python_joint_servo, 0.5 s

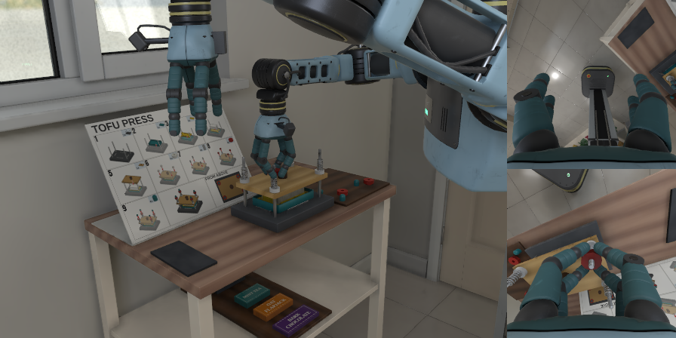R joints 66 69 -69 121 -98 93 -160, 406 -268 146, 0 0 -100, 86 50 0, 4, tips 19 -10 132, 19 11 132, -19 10 132, -19 -11 132. L joints 118 24 -98 80 -65 98 -34, 495 86 347, 0 0 -100, 0 -100 0, 112, tips 19 66 131, 19 -66 131, -19 -66 131, -19 66 131. Torso joints 689. Base. Camera 334 778 489, 11 -95 -31, -99 -10 -3
right.servo_j([1.157, 1.207, -1.211, 2.110, -1.711, 1.617, -2.795])
right.gripper.move(0.004)
right.move_thumb(0.019, -0.010, 0.132)
right.move_index(0.019, 0.011, 0.132)
right.move_middle(-0.019, 0.010, 0.132)
right.move_ring(-0.019, -0.011, 0.132)
left.servo_j([2.061, 0.416, -1.718, 1.397, -1.141, 1.704, -0.594])
left.gripper.move(0.112)
left.move_thumb(0.019, 0.066, 0.131)
left.move_index(0.019, -0.066, 0.131)
left.move_middle(-0.019, -0.066, 0.131)
left.move_ring(-0.019, 0.066, 0.131)
torso.move(0.689)
base.move(0.000, 0.000, 0.000)

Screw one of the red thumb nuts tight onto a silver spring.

right.servo_j([1.140, 1.201, -1.193, 2.106, -1.715, 1.623, -2.312])
right.gripper.move(0.000)
right.move_thumb(0.019, -0.001, 0.130)
right.move_index(0.019, 0.002, 0.129)
right.move_middle(-0.019, 0.001, 0.129)
right.move_ring(-0.019, -0.002, 0.129)
left.servo_j([2.060, 0.415, -1.718, 1.395, -1.141, 1.704, -0.596])
